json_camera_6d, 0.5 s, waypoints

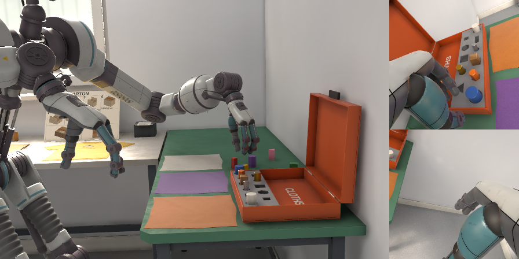R -233 79 943, 4 98 18, 91 4 -41, 119, tips 21 -14 152, 30 130 154, 6 130 155. L 167 65 1481, 5 98 18, -46 -14 88, 32, tips 22 -32 153, 30 -84 154, 5 -84 155. Camera 461, -4 -98 -18
{"right": {"position": [-0.233, 0.079, 0.943], "rotation": [0.407, -0.181, 0.895, 0.912, 0.041, -0.407], "gripper": 0.119, "thumb": [0.021, -0.014, 0.152], "index": [0.030, 0.130, 0.154], "middle": [0.006, 0.130, 0.155]}, "left": {"position": [0.167, 0.065, 1.481], "rotation": [-0.888, 0.120, -0.444, -0.458, -0.136, 0.879], "gripper": 0.032, "thumb": [0.022, -0.032, 0.153], "index": [0.030, -0.084, 0.154], "middle": [0.005, -0.084, 0.155]}}

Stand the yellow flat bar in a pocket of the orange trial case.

{"right": {"position": [-0.232, 0.079, 0.943], "rotation": [0.408, -0.180, 0.895, 0.912, 0.042, -0.407], "gripper": 0.119, "thumb": [0.021, -0.014, 0.152], "index": [0.030, 0.130, 0.154], "middle": [0.006, 0.130, 0.155]}, "left": {"position": [0.175, 0.077, 1.540], "rotation": [-0.977, 0.074, -0.199, -0.209, -0.167, 0.963], "gripper": 0.032, "thumb": [0.022, -0.032, 0.153], "index": [0.030, -0.084, 0.154], "middle": [0.005, -0.084, 0.155]}}
